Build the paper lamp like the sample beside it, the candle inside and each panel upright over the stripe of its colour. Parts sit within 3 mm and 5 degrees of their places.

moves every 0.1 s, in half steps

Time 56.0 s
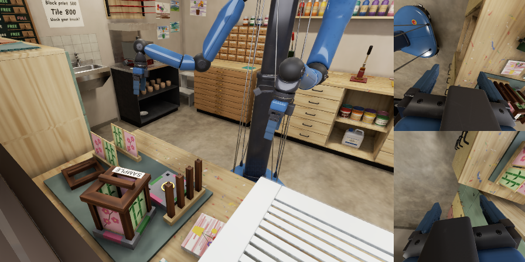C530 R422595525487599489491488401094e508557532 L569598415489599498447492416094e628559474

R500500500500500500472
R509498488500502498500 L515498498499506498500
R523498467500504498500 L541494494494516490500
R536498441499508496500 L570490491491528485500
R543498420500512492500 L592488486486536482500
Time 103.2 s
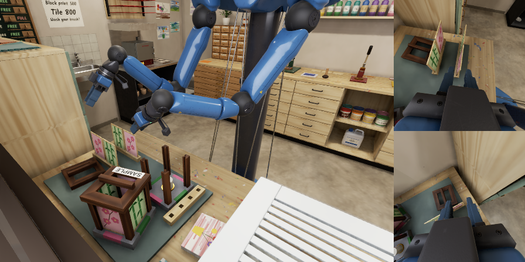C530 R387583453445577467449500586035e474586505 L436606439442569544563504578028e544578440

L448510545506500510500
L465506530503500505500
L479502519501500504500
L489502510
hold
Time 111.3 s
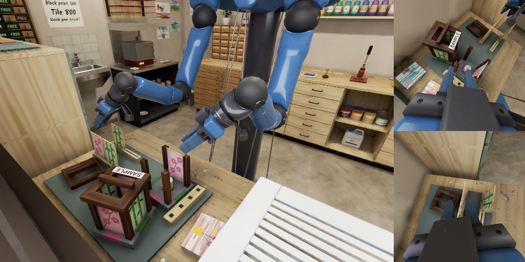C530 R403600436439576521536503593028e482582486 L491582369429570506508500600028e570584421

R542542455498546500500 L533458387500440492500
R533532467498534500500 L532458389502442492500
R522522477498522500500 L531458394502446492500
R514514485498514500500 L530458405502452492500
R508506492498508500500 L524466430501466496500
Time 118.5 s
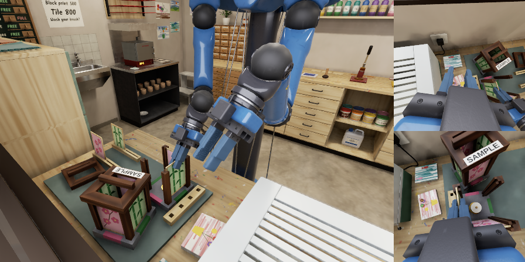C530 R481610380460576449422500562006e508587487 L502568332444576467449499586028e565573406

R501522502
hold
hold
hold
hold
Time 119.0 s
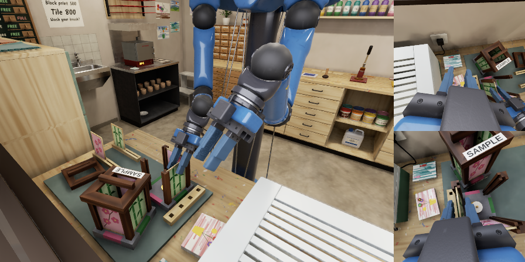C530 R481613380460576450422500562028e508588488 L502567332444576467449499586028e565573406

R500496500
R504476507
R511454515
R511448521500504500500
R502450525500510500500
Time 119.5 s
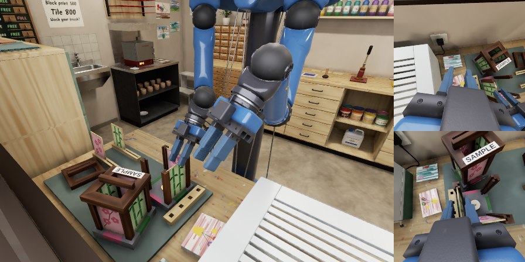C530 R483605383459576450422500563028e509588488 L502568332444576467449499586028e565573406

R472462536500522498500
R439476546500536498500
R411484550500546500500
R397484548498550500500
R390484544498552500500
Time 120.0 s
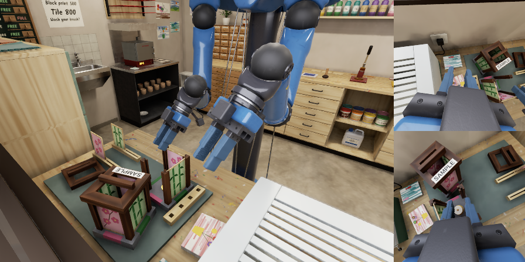C530 R465598395445577466449502586028e505587487 L502567332444576467449499586028e565573406

R388486542500554500500
R388486542500554500500
R390490542498554500500
R393496547498552500500
R396502552500552502500
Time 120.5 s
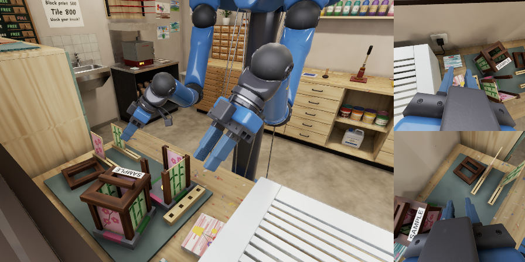C530 R434595407436577496498503600028e494582479 L502568332444576467449499586028e565573406

R400512561500550502500
R407522567498548500500
R416530572498546500500
R421532575500542502500
R427536576500536502500
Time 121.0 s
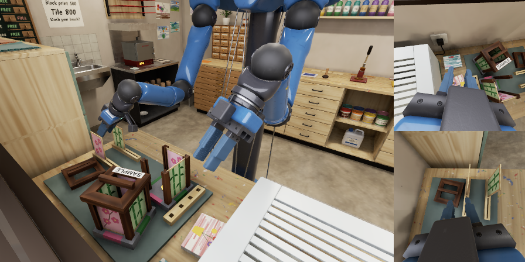C530 R408602427441577525543504590028e482578479 L502568332444576467449499586028e565573406

R432534572498532501500
R444526558500526502500
R457516541500518500500
R471508526500512500500
R482502516500506500500
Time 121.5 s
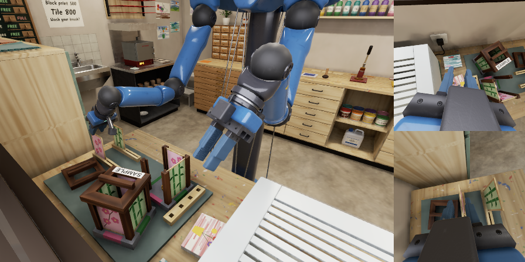C530 R394609441447577537562505578028e474576481 L502567332444576467449499586028e565573406

R490498506500502500500
R498500501
hold
hold
R494522507
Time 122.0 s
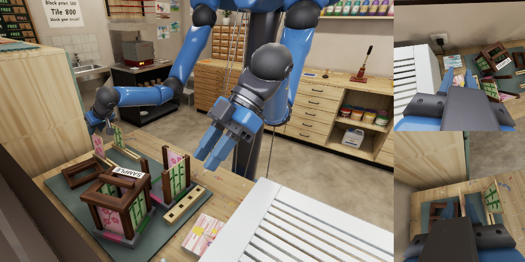C530 R393609442448577537563505578028e473575481 L502567332444576467449499586028e565573406

R486544513500500502500
R484548515
R487542511500500500472
R492524506
R498506501
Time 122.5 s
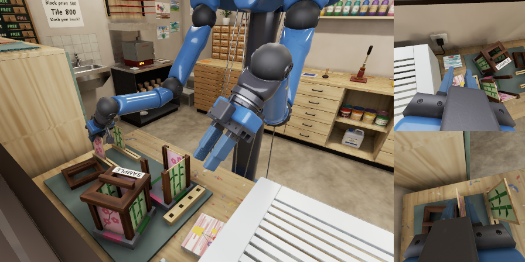C530 R389620445448576538563505578028e472576483 L502567332444576467449499586028e565573406

hold
hold
hold
R500496500
R500476500
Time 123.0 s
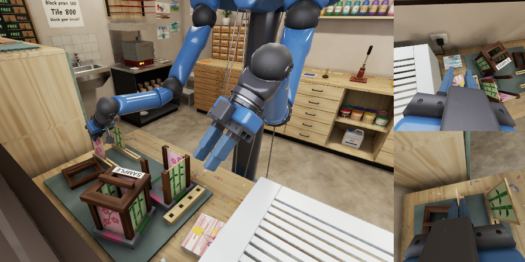C530 R389619445447576537563505578006e472576483 L502567332444576467449499586028e565573406

R500456500500498500500
R502456499500486500500
R503468495500470500500
R510474486501456502500
R518474478501446502500
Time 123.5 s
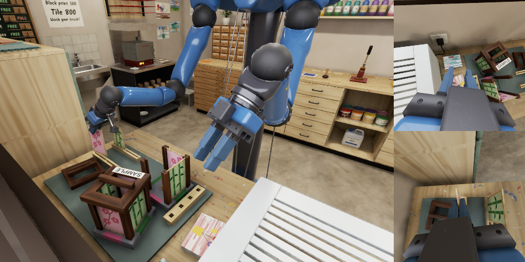C530 R390610443440576525545505589006e476580487 L502568332444576467449499586028e565573406

R529472468502440500500
R539472460502440500500
R550470451501440502500
R557468444500438502500
R562464441500438500500
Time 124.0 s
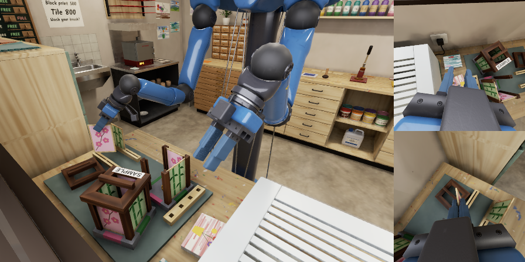C530 R402601431435575489487504599006e486587495 L502567332444576467449499586028e565573406

R568462437502438500500
R573460432501438502500
R578458429500438502500
R580456429500438500500
R580456429500438500500
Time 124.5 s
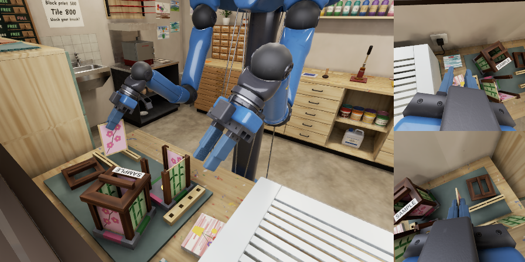C530 R423590411452574454433503575006e489588495 L502567332444576467449499586028e565573406

R578456429500438502500
R577456431498438501500
R576458435498438500500
R571462440500438500500
R568466445500438500500
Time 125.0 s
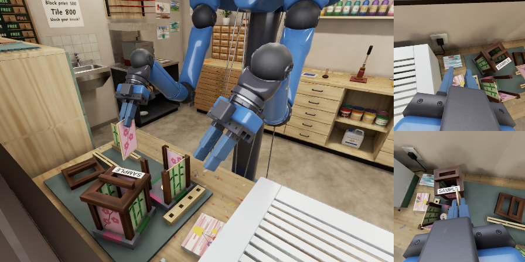C530 R444578393485573434403502524006e486583486 L502567332444576467449499586028e565573406

R562470450500438500500
R556476456498438500500
R552482466498438500500
R546488474498438500500
R538494479498438500500
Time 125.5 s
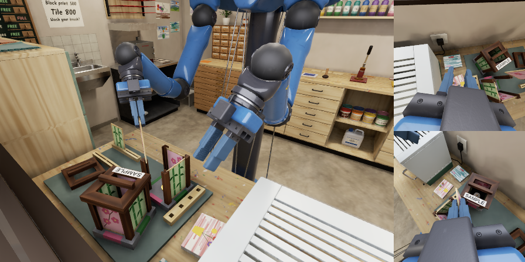C530 R460572382525573436407501464006e479574476 L502567332444576467449499586028e565573406

R530502487498440500500
R524506494498442500500
R516508500498452500500
R510508502500464502500
R505512503500478502500
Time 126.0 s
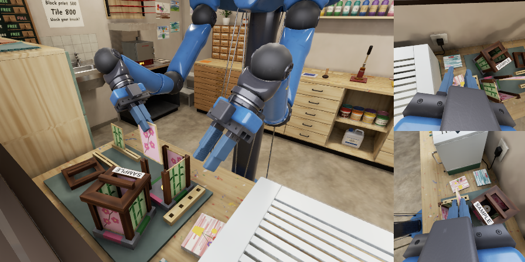C530 R466574380553572455435501424006e473565468 L502568332444576467449499586028e565573406

R501514502500490500500
R500510502
hold
hold
R502510499500502500500
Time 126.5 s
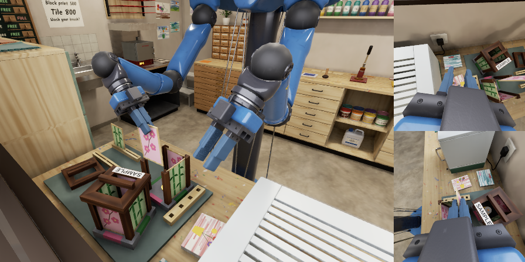C530 R466576380555572457439501421006e473564467 L502567332444576467449499586028e565573406

R503518497502504500500
R502518499
R500514502
R497512503
R497510503
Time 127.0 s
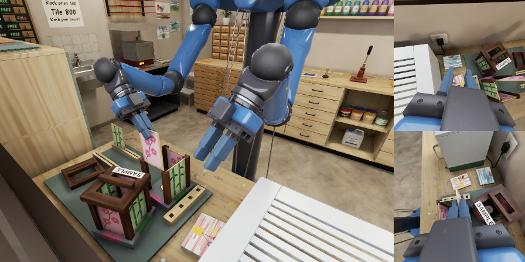C530 R466580380554572457437501422006e474566468 L502567332444576467449499586028e565573406

R505508497505500505500
R511506490508500510500
R510502492506500510500
hold
hold
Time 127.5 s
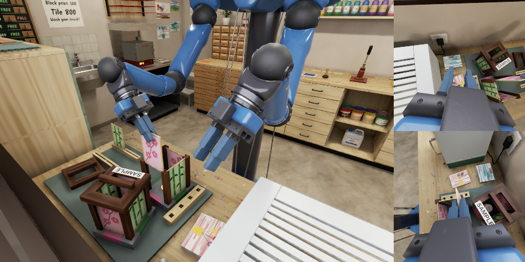C530 R468582378550577460437501422006e476565467 L502568332444576467449499586028e565573406

hold
hold
hold
R502520500
R502542500
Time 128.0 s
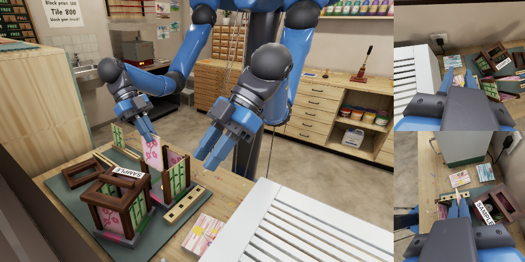C530 R468584379550577460437501422006e476566467 L502567332444576467449499586028e565573406

R500556500
R498560500
R500564502
R500564502
R500562500
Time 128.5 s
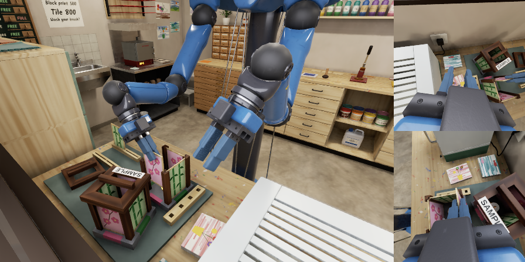C530 R468601379550577460437501422006e478569470 L502567332444576467449499586028e565573406

R500562500
R500552500
R500538500500500500522
R500520502
hold
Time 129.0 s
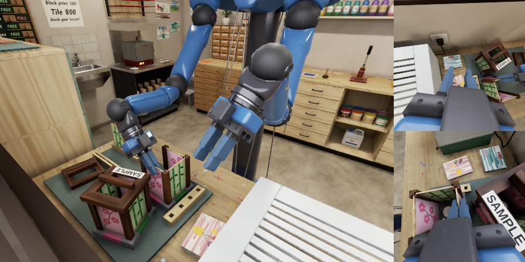C530 R468613378551577460437501422006e478570471 L502567332444576467449499586028e565573406

hold
hold
hold
R500496500
R494474507
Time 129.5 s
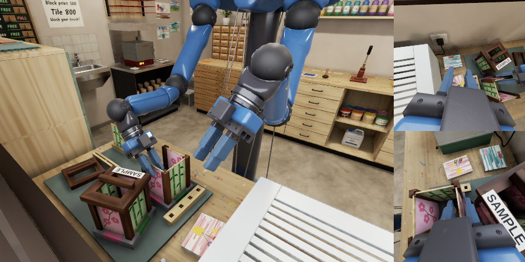C530 R467613379550577460437501422028e478570471 L502568332444576467449499586028e565573406

R484452513500502500500
R479442517500510500500
R476442521500522500500
R470458528500540500500
R466474537502554500500
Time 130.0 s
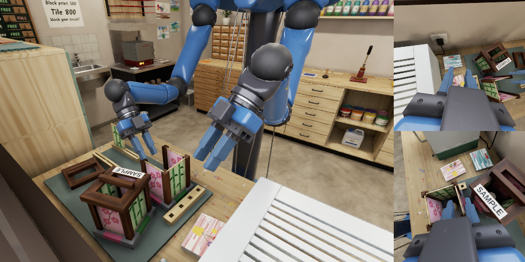C530 R461600384542577452424501435028e478575477 L502568332444576467449499586028e565573406

R464488545502558499500
R463494548500560498500
R460498552500562500500
R462498554502562500500
R463498557502562499500
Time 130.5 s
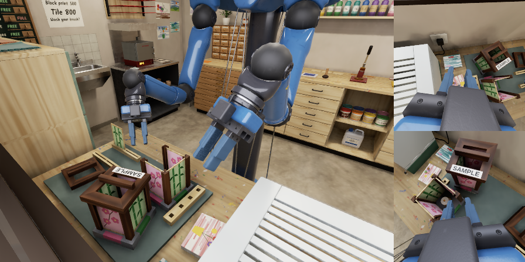C530 R450598398509578438401502488028e487587493 L502567332444576467449499586028e565573406

R463496557502562499500
R463496557502562499500
R461496558500562498500
R461496558500562498500
R463494559502562500500
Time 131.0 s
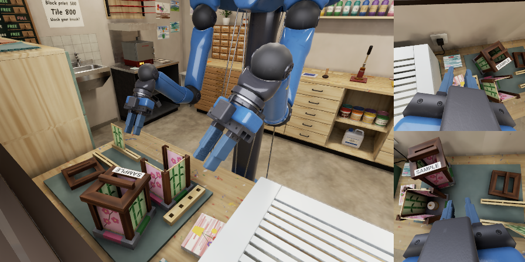C530 R440596414473578444412504547028e494592503 L502567332444576467449499586028e565573406

R463496557502560500500
R463498557500560498500
R463502557500562498500
R463504557500562498500
R464508555500562498500
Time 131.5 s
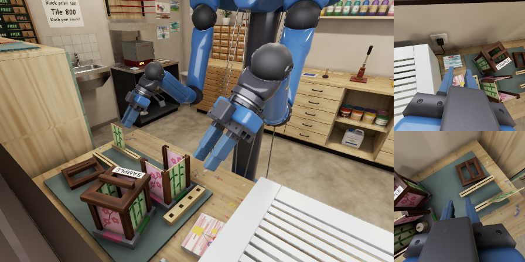C530 R429596431448579469453504588028e497593505 L502567332444576467449499586028e565573406

R462510554500562498500
R462516552500562498500
R464522553500562498500
R464526553500562500500
R464528553500562500500
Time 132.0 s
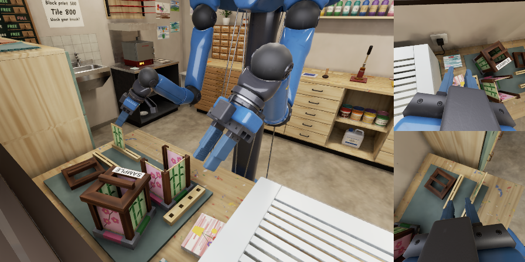C530 R419602445440580503512505599028e494591502 L502567332444576467449499586028e565573406

R464530555499560498500
R464528553498558500500
R470524546500548500500
R479514536500534500500
R487508526500524500500
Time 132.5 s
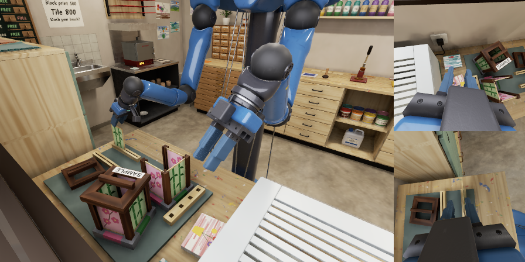C530 R410609459449581530557505582028e487589499 L502568332444576467449499586028e565573406

R492502516498516500500
R496500509
hold
hold
hold
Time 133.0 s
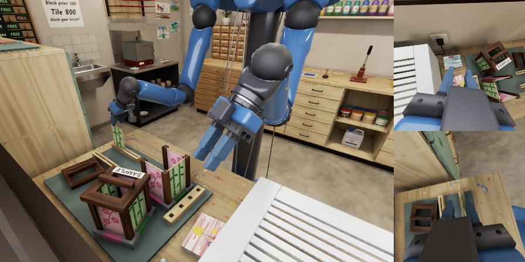C530 R409609461452581533563506578028e486588498 L502567332444576467449499586028e565573406

R492522506
R486546513
R486550515
R487542511501500502472
R492524506
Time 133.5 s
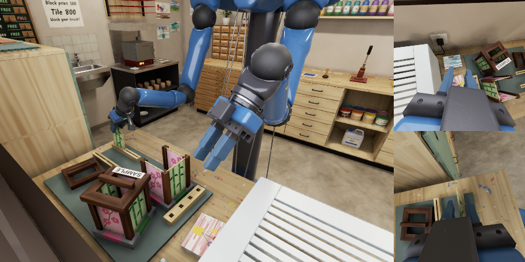C530 R405620464451580534563505578028e487590501 L502567332444576467449499586028e565573406

R497506503500500500500
hold
hold
R502500500
R502496500
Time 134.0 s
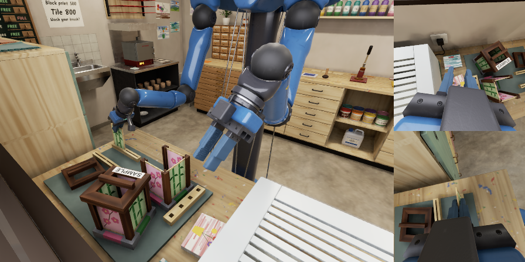C530 R405620464451581534563505578006e487590501 L502567332444576467449499586028e565573406

R500476500
R500454498500498500500
R509438490500490500500
R522430477502478500500
R543430453502462500500
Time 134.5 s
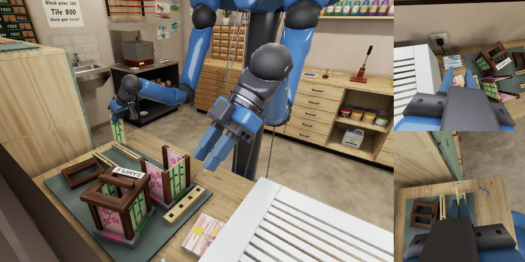C530 R409605460447580528552505585006e487589500 L502568332444576467449499586028e565573406

R561436431502450500500
R568444418503444503500
R571450415503440503500
R571452413502440500500
R574454409502438500500
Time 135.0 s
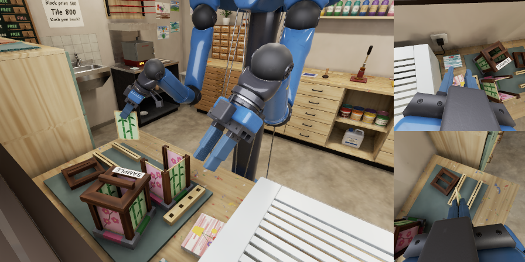C530 R428590437439579497499503600006e494590497 L502567332444576467449499586028e565573406

R574456409501440502500
R574456409501442504500
R577456408500442502500
R578458410500444502500
R578462412500446502500
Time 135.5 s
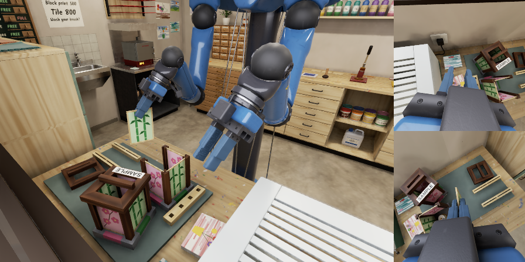C530 R450578411447577465446501584006e498587489 L502567332444576467449499586028e565573406

R576466418500448502500
R564476434500456502500
R547490454500466502500
R525506475498480500500
R508518492498490500500
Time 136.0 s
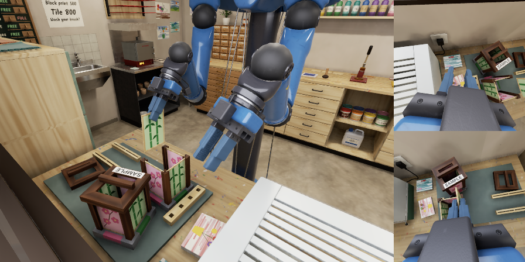C530 R463575398460576450422500563006e500585483 L502568332444576467449499586028e565573406

hold
hold
R500500502
hold
R500502500
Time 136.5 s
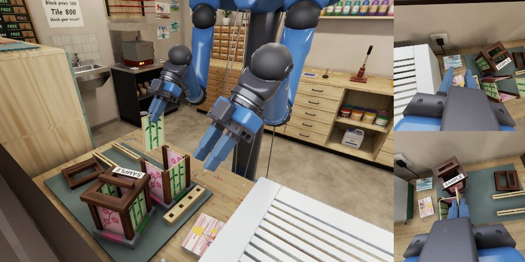C530 R463577398460576449421500562006e500586485 L502568332444576467449499586028e565573406

R497508497
R495514497
R498514500
R501512502
R503512503
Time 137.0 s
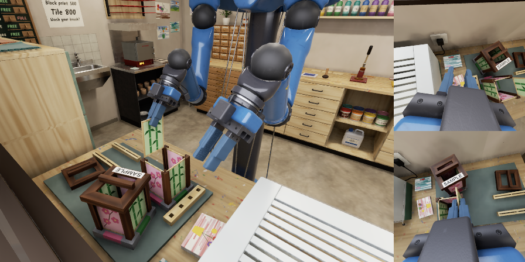C530 R462580397460576449421500562006e500587486 L502568332444576467449499586028e565573406

R501510502502500499500
R497508495508502494500
R490506489510502492500
R492502492508500494500
hold
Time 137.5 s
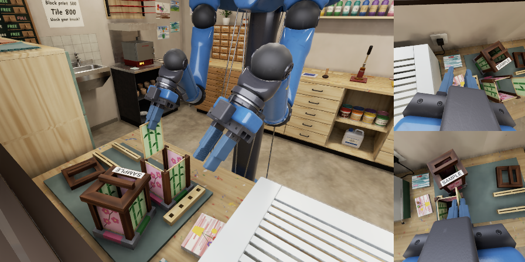C530 R461582396464581454422500562006e499585483 L502568332444576467449499586028e565573406

hold
hold
hold
R500500500
R500512500
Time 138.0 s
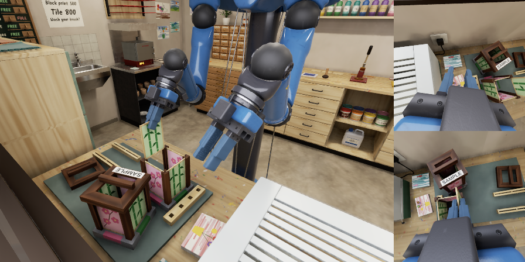C530 R461582396464581454422500562006e499585483 L502567332444576467449499586028e565573406

R500532500
R500550500
R500558500
R501564502
R502564500
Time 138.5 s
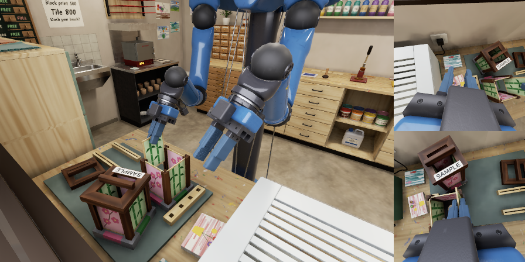C530 R461598396464581454422500562006e500588490 L502567332444576467449499586028e565573406

R500564500
R500564500
R500558500
R500548502
R500530502500500500522
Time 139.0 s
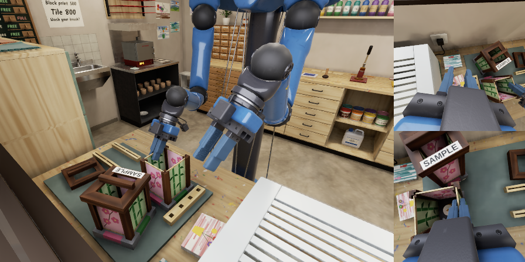C530 R461613396464581454422500562006e502591496 L502567332444576467449499586028e565573406

hold
R502502500
hold
hold
hold
